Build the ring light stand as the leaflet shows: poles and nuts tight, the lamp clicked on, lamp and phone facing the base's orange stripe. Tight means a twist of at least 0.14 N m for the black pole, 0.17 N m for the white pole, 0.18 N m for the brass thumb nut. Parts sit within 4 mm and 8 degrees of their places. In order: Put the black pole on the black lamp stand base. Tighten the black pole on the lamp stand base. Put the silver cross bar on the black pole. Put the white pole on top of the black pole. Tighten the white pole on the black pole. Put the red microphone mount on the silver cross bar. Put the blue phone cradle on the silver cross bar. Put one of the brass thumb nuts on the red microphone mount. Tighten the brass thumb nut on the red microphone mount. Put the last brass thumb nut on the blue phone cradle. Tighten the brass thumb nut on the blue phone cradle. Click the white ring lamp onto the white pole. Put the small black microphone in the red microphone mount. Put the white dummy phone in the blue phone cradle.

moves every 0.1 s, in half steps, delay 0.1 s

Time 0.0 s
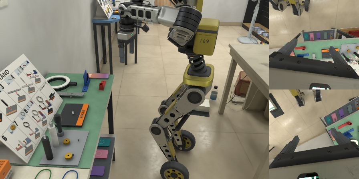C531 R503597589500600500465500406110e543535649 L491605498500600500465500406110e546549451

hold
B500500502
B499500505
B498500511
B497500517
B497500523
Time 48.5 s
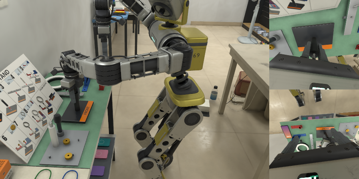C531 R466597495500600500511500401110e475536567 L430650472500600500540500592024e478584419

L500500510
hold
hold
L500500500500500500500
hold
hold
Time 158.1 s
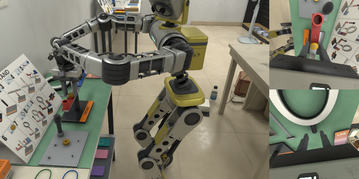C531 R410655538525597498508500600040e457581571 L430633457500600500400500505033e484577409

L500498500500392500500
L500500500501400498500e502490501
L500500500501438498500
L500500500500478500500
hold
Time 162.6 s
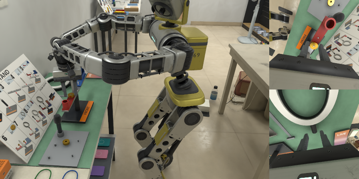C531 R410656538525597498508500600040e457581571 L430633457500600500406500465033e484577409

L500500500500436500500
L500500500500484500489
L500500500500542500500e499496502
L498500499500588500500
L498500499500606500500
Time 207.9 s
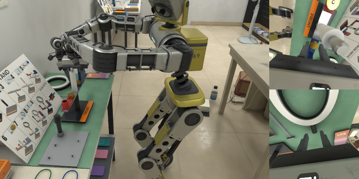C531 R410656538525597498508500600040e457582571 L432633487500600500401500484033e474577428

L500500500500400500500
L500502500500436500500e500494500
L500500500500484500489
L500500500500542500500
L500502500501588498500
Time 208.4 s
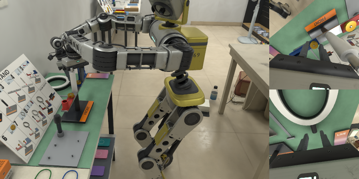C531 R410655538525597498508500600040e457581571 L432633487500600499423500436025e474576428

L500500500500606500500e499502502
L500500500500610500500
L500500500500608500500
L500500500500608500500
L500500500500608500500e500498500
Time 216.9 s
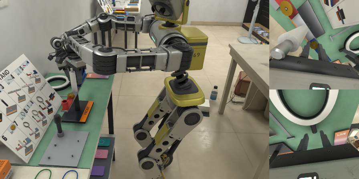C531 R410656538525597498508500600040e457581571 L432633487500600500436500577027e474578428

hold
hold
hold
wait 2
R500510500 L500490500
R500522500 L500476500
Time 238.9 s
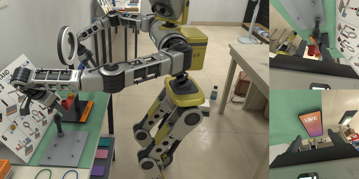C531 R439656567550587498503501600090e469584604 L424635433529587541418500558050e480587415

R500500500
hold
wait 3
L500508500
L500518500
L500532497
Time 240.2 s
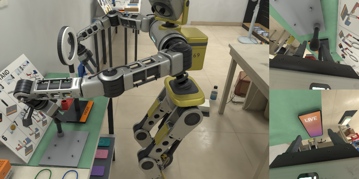C531 R439656567550587498503500600090e469584604 L424647433529587541418500558050e480593417

L500510500
hold
hold
L500498500500500500460
L500498500500500500460
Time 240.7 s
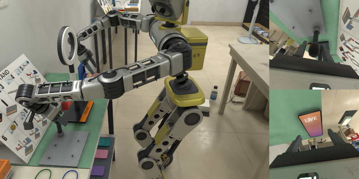C531 R439656567550587498503500600090e469584604 L424650433529587541418500558050e480595417

L500500500500500500462
hold
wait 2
L500490500
L500476500
L498454499
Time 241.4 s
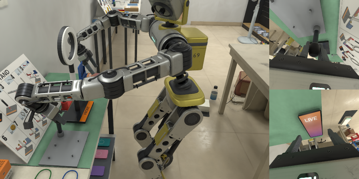C531 R439656567550587498503500600090e469584604 L424649433529587541418500558030e480594417

L500438497500498500500e504464488
L503426490500492500500
L506422482500486500500
L507414473500478500500
L508408466498470499500
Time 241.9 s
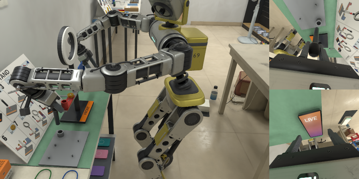C531 R439656567550587498503500600090e469584604 L425630430525587543414500551030e482586412

L508410469498468499500
L507416478499468502500
L501422498500470500500e524466481
L497432520501472498500e517470490
L490458544503472500500e512484491
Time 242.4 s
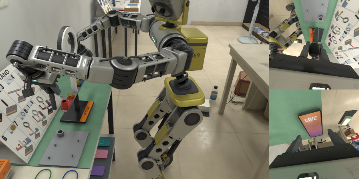C531 R439656567550587498503500600090e469584604 L426607425512587547403500523030e489576403

L485480558503472500500
L486496549503480500500
L492502531502490501500
L497502515500496500500
L499500504500498500500
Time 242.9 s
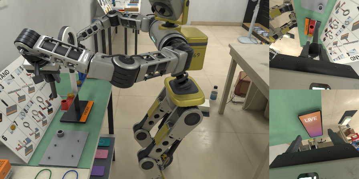C531 R439656567550587498503500600090e469584604 L423603437503587550400500505030e491575402

L500500500
hold
hold
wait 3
L506508505
L513516512
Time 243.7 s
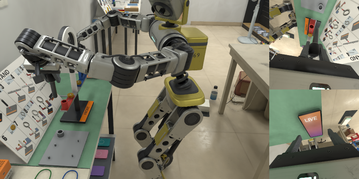C531 R439656567550587498503500600090e469584604 L423603437503587550400500505030e491575402

L523526519
L528532523
L521526518
L510516510
hold
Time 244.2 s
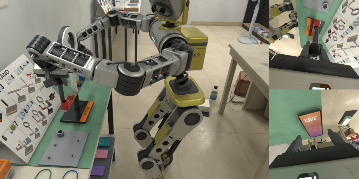C531 R439656567550587498503500600090e469584604 L428610442502587550400500505030e495579397

L500502500
hold
hold
L500502500
L502506501
L500510500
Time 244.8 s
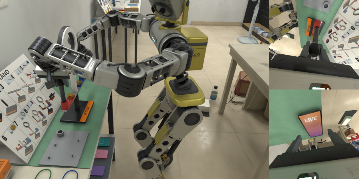C531 R439656567550587498503500600090e469584604 L429611442503587550400500505030e495580397

L500512500
L500510500
L500510500
L500510500
L500512500
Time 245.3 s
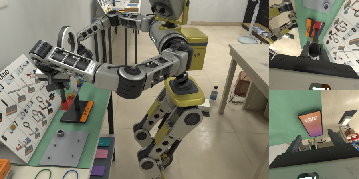C531 R439656567550587498503500600090e469584604 L429614442503587550400500505030e496581397

L501512498
L500510500
L500510500
L500510500
L500510500
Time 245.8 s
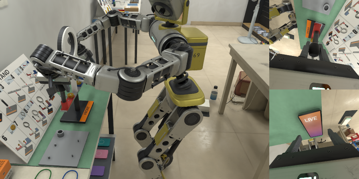C531 R439656567550587498503500600090e469584604 L429617442503587550400500505030e496582396

L500510500
L500512500
L501512498
L501508498
L500500500
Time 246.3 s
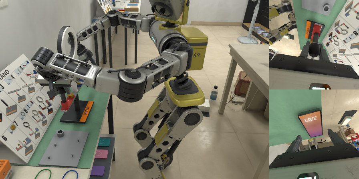C531 R439656567550587498503500600090e468584604 L429619442502587550400500505030e496583396

hold
hold
hold
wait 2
L500500500500500500520
hold
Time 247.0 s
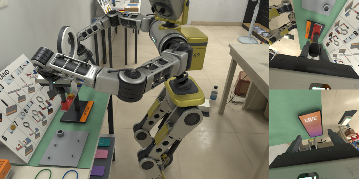C531 R439656567550587498503500600090e469584604 L429619442503587550400500505030e496583396

hold
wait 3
R500508500 L499492494
R500520500 L499480487
R500534500 L500458480
R500542500 L500442473
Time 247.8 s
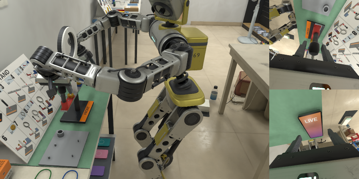C531 R439658567550587498503500600090e468585604 L429617441503587550400500505050e496583396

R500536500 L507432478
R500524500 L515434486
R500512500 L535452496
R500504500500500500460 L555474503e539490471
R500500500500500500460 L572502506
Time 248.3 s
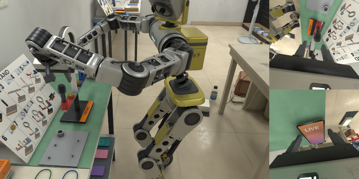C531 R438666567550586498503500600090e467589602 L433601436502587550400500505050e498577395

R500498500500500500460 L582524510
R500498500500500500490 L583536512
R500500500500500500490 L579534511
R500500500500500500490 L558524508
L534514505
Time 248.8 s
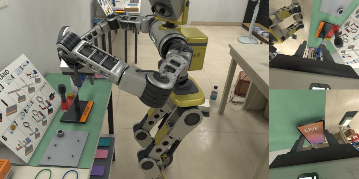C531 R439666567550586498503500600069e467589602 L454606439502587549400500505050e516581385

L513508502
hold
hold
L500500500
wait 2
R500490500
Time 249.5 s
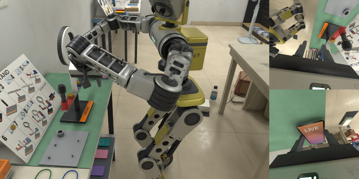C531 R439666567550586498503500600069e467589602 L458608439503587550400500505050e520582383

R500476500500500503500
R500456493501500508500
R499440484499500514500
R497430473499500524500
R499428464502500534500
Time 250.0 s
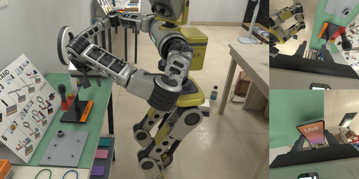C531 R438657565544590499503500600069e469584606 L458608439503587550400500505050e520582383

R498424459502500541500
R496420455502500544500e523448519
R495422456501500543500e519450511
R496424458502500541500
R497426460502500541500
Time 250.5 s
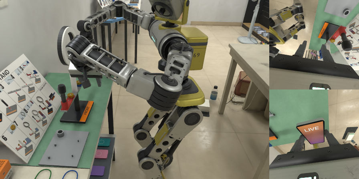C531 R437636554507600500503499600069e476570612 L458608439503587550400500505050e520582383

R498424459502500541500
R497424453501500543500
R497426446501500543500
R498436439501500543500
R500446433501500543500e487452451
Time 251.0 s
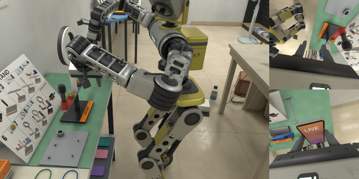C531 R437615542467594502504499600069e477560609 L458608439503587550400500505050e520582383

R503452425501500543500
R504452421501500543500
R502454422501500543500
R503456425502500541500
R502462427500500540500
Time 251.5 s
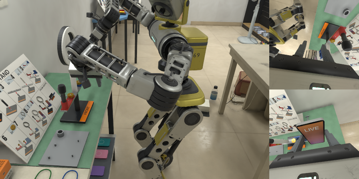C531 R437602521432573503504500600069e472547591 L458608439503587550400500505050e520582383

R498466432500500537500e498470409
R497476450501500526500
R499488472499500514500
R498496489
hold
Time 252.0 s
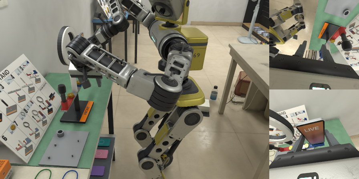C531 R437594506414551504505501600069e471541571 L458608439503587550400500505050e520582383

hold
R500500500502500501500
hold
hold
hold
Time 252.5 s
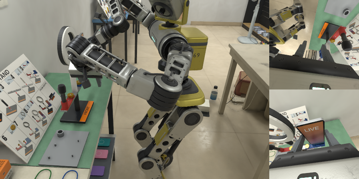C531 R437594506414551504505500600069e471541570 L458608439503587550400500505050e520582383

R496506502
R490516503
R488528503
R486534502
R489526502
R494514501
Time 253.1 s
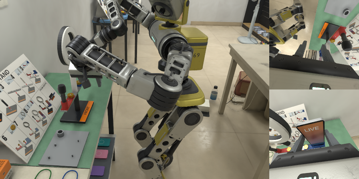C531 R434599506414551504505500600069e469544570 L458608439503587550400500505050e520582383

R499506502
R500502500
hold
hold
R500500500
R500504500
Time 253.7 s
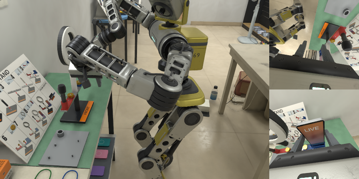C531 R434602506414551504505500600069e468545569 L458608439503587550400500505050e520582383

R500508500
R500510500
R500512500
R500500500500500500500
hold
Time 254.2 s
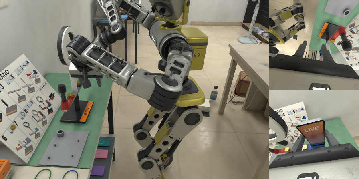C531 R434602506413550504505500600069e468546569 L459608439502587550400500505050e520582383

hold
hold
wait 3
R498498499
R498494499
R500494500498500499500
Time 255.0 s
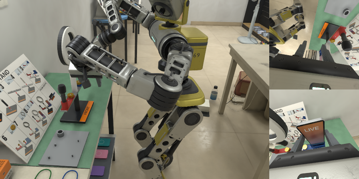C531 R434602506414550504505500600069e468546569 L458608439503587550400500505050e520582383

hold
hold
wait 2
R500502500
R500506500
R500510500
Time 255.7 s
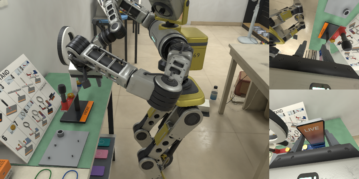C531 R434602506414551504505501600069e468546569 L458608439503587550400500505050e520582383

R501510498
R500500500500500500500
hold
hold
hold
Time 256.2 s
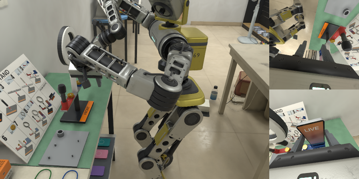C531 R434602506414550504505500600069e468546569 L458608439503587550400500505050e520582383

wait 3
R500498500
R501494498
hold
hold
R498498499500498500500
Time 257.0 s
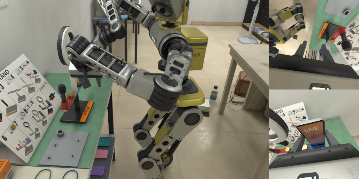C531 R434602506414551504505500600069e468546569 L458608439503587550400500505050e520582383

hold
hold
hold
R501502498
R500506497
R500510497
